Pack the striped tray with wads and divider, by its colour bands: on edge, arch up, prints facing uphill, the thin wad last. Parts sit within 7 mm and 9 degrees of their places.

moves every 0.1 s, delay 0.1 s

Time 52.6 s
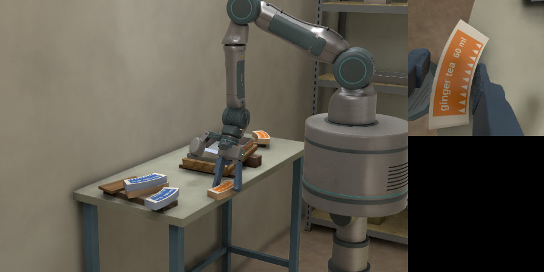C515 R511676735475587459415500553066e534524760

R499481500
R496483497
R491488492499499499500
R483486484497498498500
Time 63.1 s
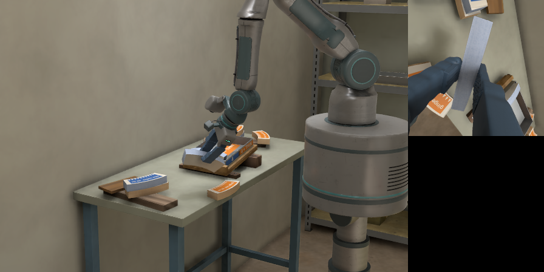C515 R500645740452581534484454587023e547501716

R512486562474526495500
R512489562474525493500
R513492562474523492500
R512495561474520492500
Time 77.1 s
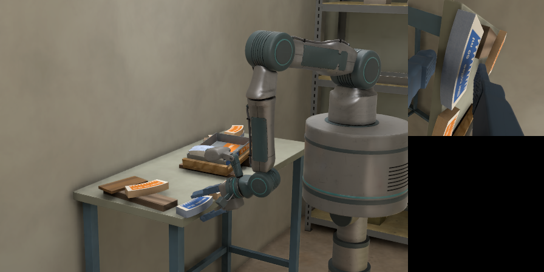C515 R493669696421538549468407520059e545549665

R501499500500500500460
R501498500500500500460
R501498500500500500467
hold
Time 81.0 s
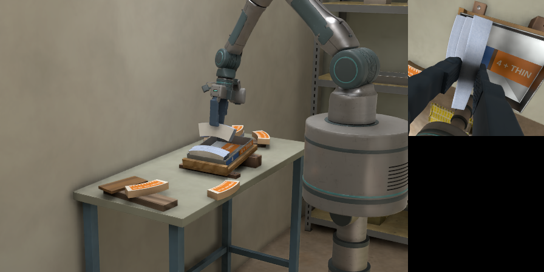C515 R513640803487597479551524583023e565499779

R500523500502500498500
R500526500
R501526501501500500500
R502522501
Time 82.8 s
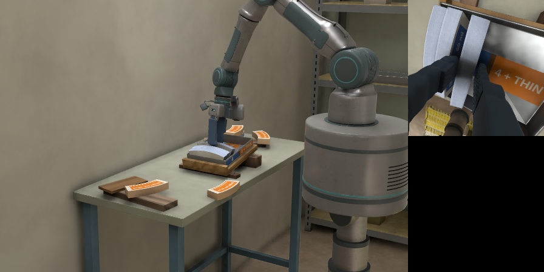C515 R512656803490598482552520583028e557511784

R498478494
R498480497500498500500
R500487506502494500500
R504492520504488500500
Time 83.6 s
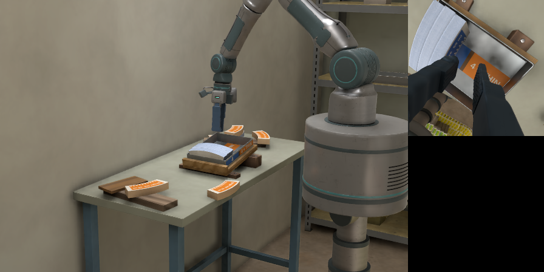C515 R514645818495600491520509597028e562505783

R514504570515461493500
R514503570515461491500
R514503570514461490500
R513503571514461488500
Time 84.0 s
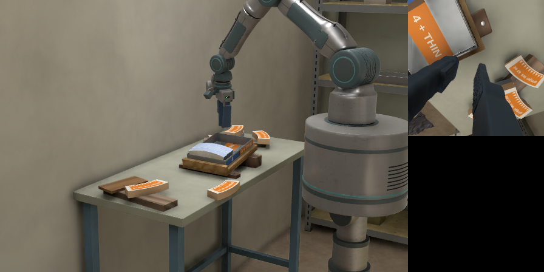C515 R519647848504599511464491593028e562512791

R513503571514462486500
R513503570513463484500
R513502569513464483500
R512502560511469484500
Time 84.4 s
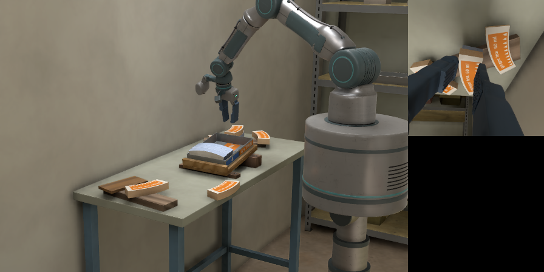C515 R524649878512594532419491557028e563523800

R508501543509478487500
R505500524506487492500
R502499509
hold
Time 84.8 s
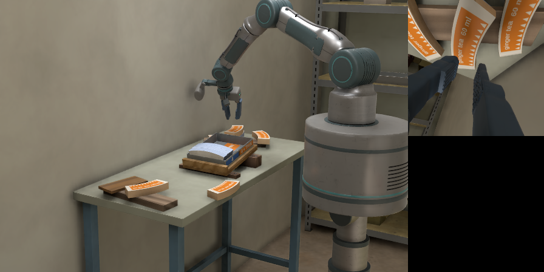C515 R527650894515588545405500531028e563531806

hold
hold
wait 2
R500499498
hold
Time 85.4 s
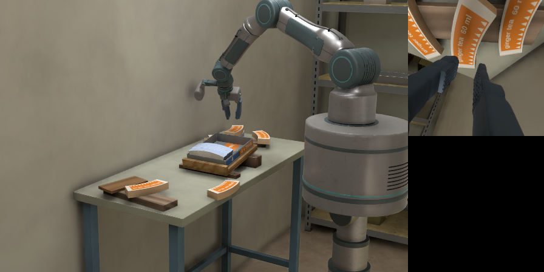C515 R527650894515588546405500532028e563531806

hold
R500498499
hold
R500499499500499500538
R501500499
R501502499
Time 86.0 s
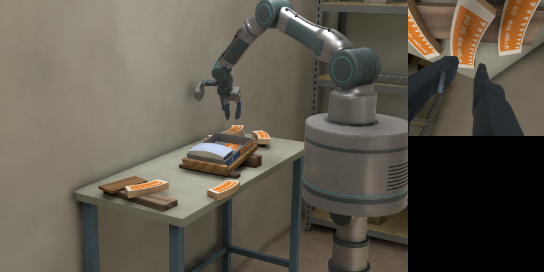C515 R527650894515588546405500531028e563531806

R500506499
R500510498
R500512498
R500512499
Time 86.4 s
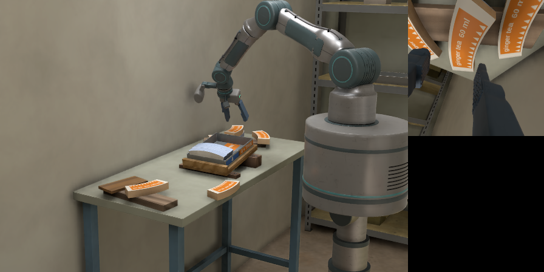C515 R527653894515588546405500531066e562533806

R500513499
R500514499
R500516499
R501518498
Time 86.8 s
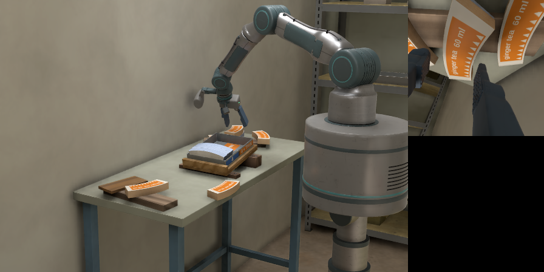C515 R527659894515588546405500531066e561538807

R502514498
R503508498
hold
hold
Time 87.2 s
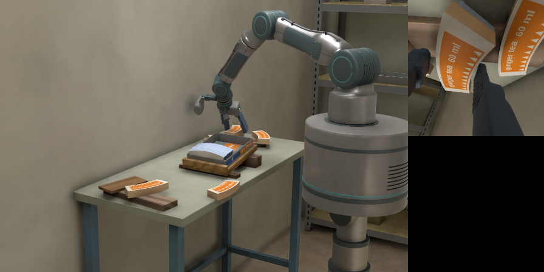C515 R527665894515588546405500531066e561542809

hold
hold
R500498499500500500460
R501498499500500500460
R501499499500500500460
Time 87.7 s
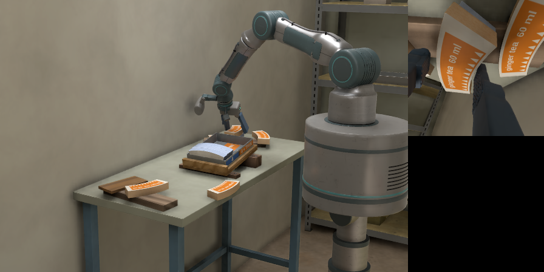C515 R527665894515588546405500531065e561542809

R501499499501500500490
R502496499501500500490
R505491498500501500490
R513483497500501499500
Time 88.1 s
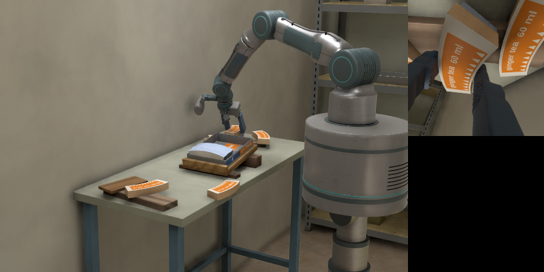C515 R527665893515587546405500531053e561542808

R524475496501502498500
R538475494502503498500
R551480492502504497500
R560488491502504497500
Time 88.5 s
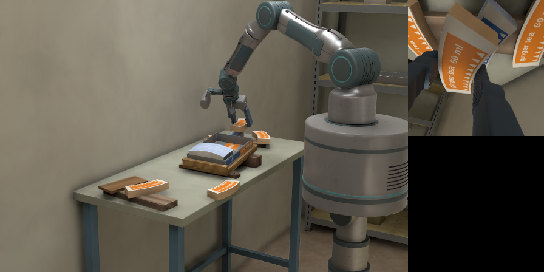C515 R537657892517586547406501533053e565532807

R564495491502504498500
R565503491501505499500
R566508490500506499500
R566514489500507500500
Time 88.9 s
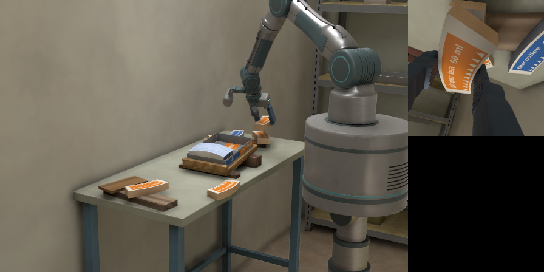C515 R563655889522585548408502539053e576522809

R565519489499507501500
R561525490498507502500
R553531491498506502500
R541532492498505502500
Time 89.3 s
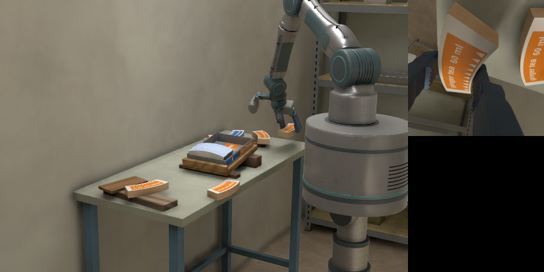C515 R590663885525586545412501547053e589522815

R528530493499504501500
R516522496500503500500
R506513497500501500500
R501504498
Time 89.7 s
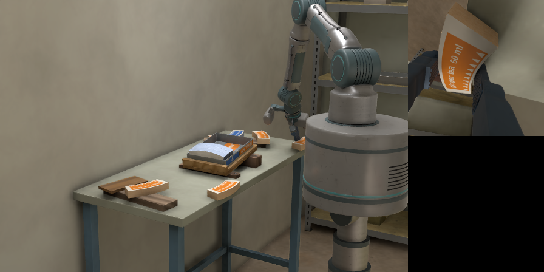C515 R603676883526587541415500552053e596530821

hold
hold
R500502498500500500513
hold
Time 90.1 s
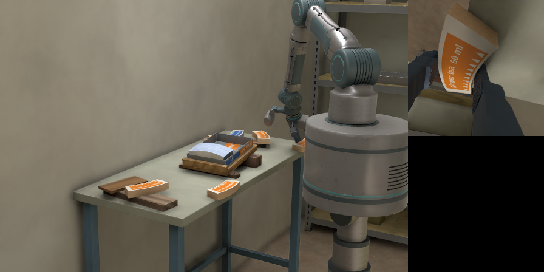C515 R603677883526587541415500553053e596531822

hold
hold
R500495499
R499485500
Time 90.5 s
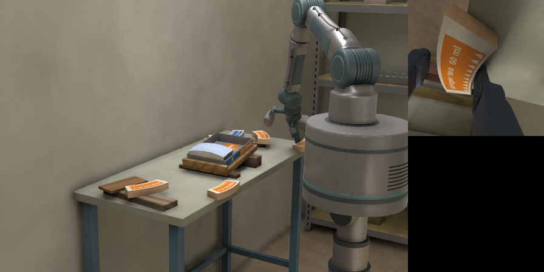C515 R603677883526587541415500553066e596531822

R496480501
R490482501501498500500
R480482502501496499500
R467475506501494498500
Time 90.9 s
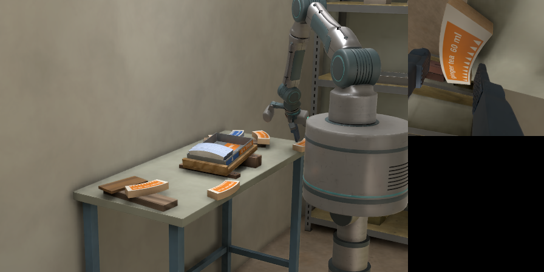C515 R601671884525587542415500552066e596527820

R453472509501493497500
R442475511501491497500
R435481513500490498500
R433485514500490498500
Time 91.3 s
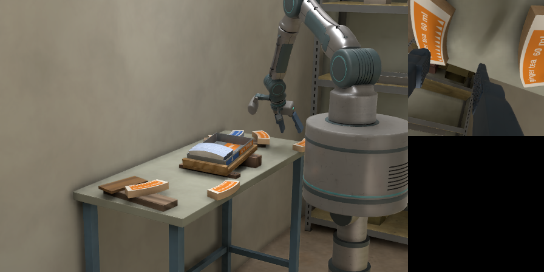C515 R583661888524586545410503543066e586522814

R432488514500491500500
R432490513500491501500
R433493513499491502500
R434496513499491503500
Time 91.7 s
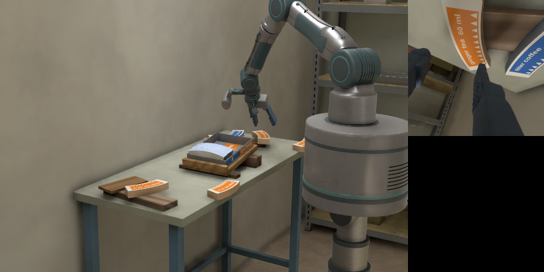C515 R554657894519586548405504530066e574527810

R443497511499493504500
R458498508500495503500
R476499504500496503500
R492500501
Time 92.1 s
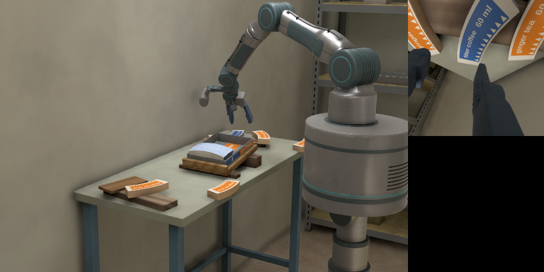C515 R530656899511587547402501521066e565536809

R500498500
hold
hold
hold
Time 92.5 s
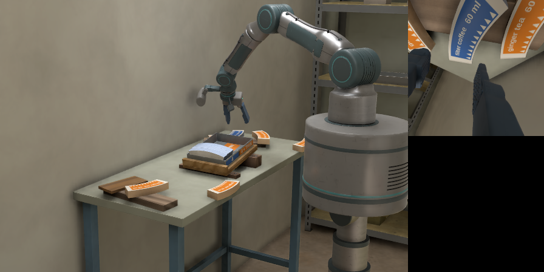C515 R528656899509588547402500519066e565536809

hold
hold
R501498500
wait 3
R501499498500497498500
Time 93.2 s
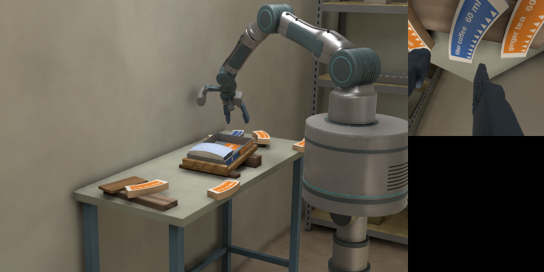C515 R528656900509588548402500519066e565536809

R502499497499492495500
R504498496497483490500
R505498495495475486500
R507498494493467482500
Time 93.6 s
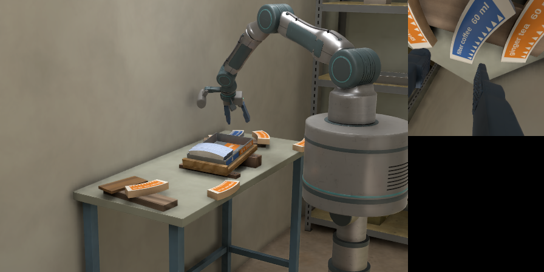C515 R529656899509588547400507506066e565536809

R508499494492461480500
R509498493491458479500
R509499493491456479500
R509499493491455479500
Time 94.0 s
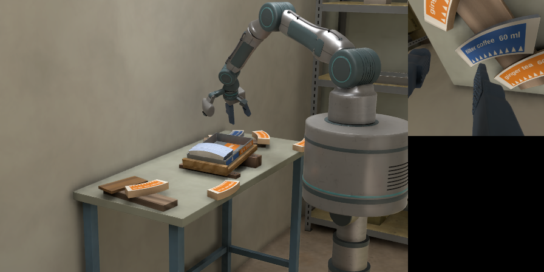C515 R532656897510590542418531453066e567534810

R509499493491455480500
R508498492491455481500
R508498492491455481500
R508498493491454482500
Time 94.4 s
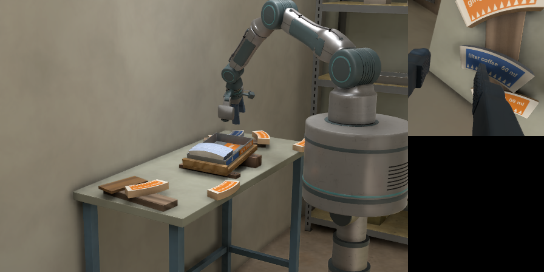C515 R535656894510593537476538411066e569532810

R509499493491454483500
R509499493491454484500
R508499493491454485500
R508498493491454486500
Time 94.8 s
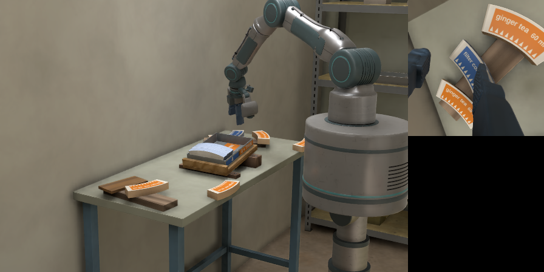C515 R539656892510595531546523414066e571531811

R508498493492456487500
R506498494494465491500
R504499496496477494500
R502499498498488497500
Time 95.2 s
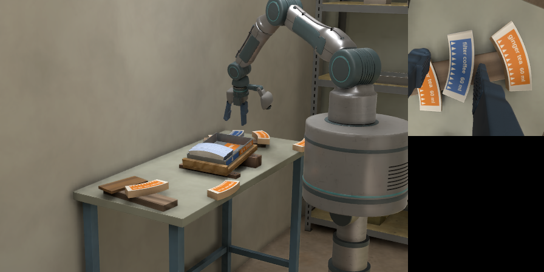C515 R541656889509596525590503456066e573529811

hold
hold
hold
hold
R500498498
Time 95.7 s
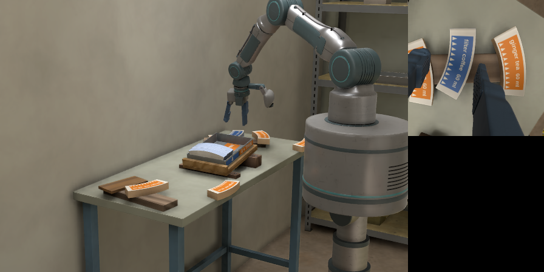C515 R542656889509597525594500465066e573529811

hold
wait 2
R500503499
R500508500
R500516501
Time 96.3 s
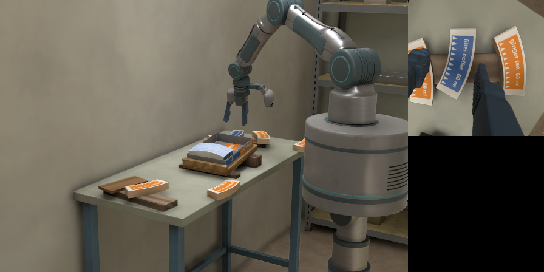C515 R542656889509597525594500465066e573530811

R500522502
R500525502
R499522501500500500500
R498515500
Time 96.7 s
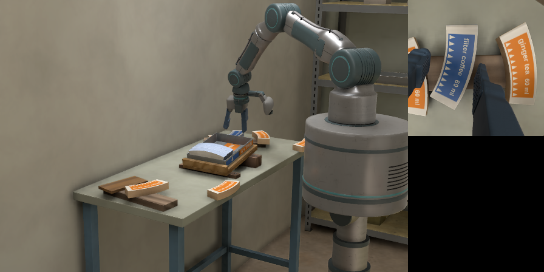C515 R542665890509597524594500465066e572537814

R498508499
hold
hold
R500498499
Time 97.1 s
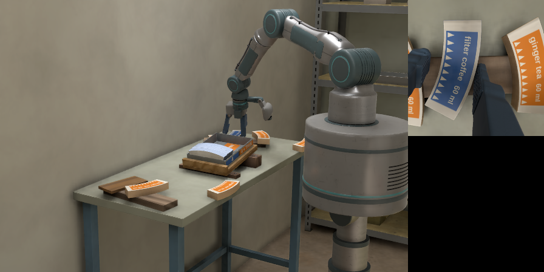C515 R541670890509597524594500465066e571541815

hold
R500499499500500500460
R500499499500500500460
R500498499500500500460
R501498499500500500460
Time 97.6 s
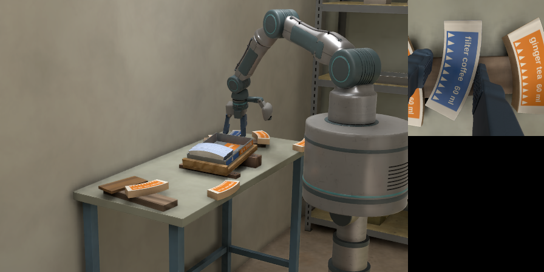C515 R541670891509597524594500465054e571541815

R501498498500500500490
R500498498500500500490
R500497499501500500490
R500492499
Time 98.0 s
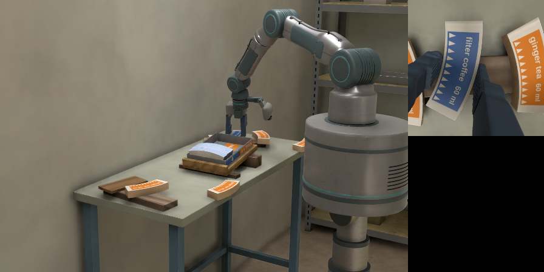C515 R541670890509597524594500465051e571541815

R500484497500500500500
R498472489499501500500
R496464479498502500500
R493463464497504500500
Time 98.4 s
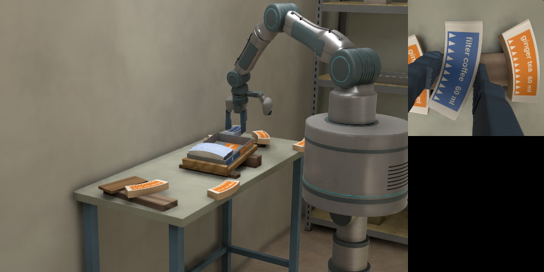C515 R540662888509597524593500464051e571536813

R491467452496506500500
R489473441496506499500
R487478434495506499500
R486482431495506499500
